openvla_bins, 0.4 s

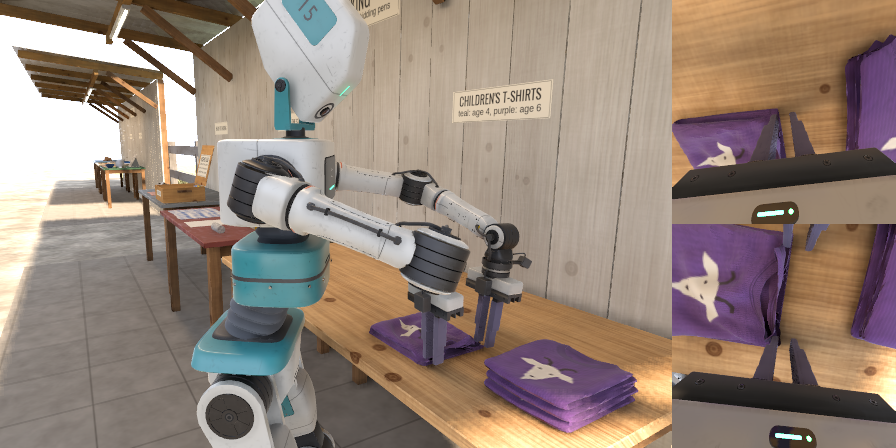R 219 296 1039, 3 96 27, 50 22 -84, 22. L 362 281 1122, -9 98 20, 50 22 -84, 22. Base. Camera 506, 0 -98 -18

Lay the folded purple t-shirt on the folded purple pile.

139 131 111 108 130 117 43 138 131 111 108 130 117 44 128 128 128
